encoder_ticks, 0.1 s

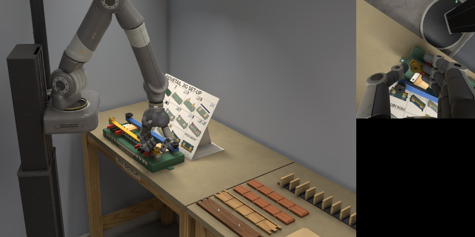R joints 26 25 25 140 -36 23 -128, 399 -15 107, 0 0 -100, -85 52 0, 35, tips 0 -30 176, 30 28 178, 0 28 178, -30 28 178. Torso joints 880. Base. Camera 299 -1865 1053, 9 91 -40, 99 -10 0
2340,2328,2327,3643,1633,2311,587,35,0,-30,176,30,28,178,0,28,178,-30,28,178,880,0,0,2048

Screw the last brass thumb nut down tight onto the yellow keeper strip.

2340,2328,2327,3643,1634,2311,587,27,0,-25,176,30,24,178,0,23,178,-30,23,178,880,0,0,2048
